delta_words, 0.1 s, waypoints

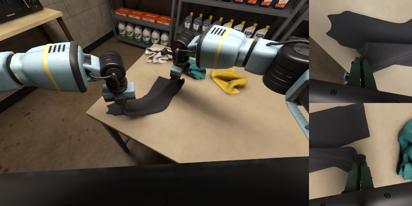R 118 437 469, 7 98 17, 42 -18 89, 4. L -133 434 291, -4 100 -1, 99 4 16, 4. Base. Head -3 54. Camera 1330, 0 81 58, 100 0 0

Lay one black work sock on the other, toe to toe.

R left 18 up 1 away 4 tipaway 1 tipright 1 open 2 L left 9 up 2 away 5 cw 2 tipright 2 open 2 B500499500 E500499
